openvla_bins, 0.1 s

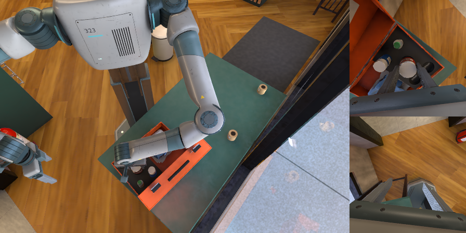R -551 235 932, 1 49 87, -46 -77 44, 100. L -186 245 1026, 1 41 91, -100 6 -1, 55. Base. Camera 1103, -1 -49 -87

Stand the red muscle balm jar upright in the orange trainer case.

128 128 128 128 128 128 199 128 129 129 128 128 128 94 128 128 128
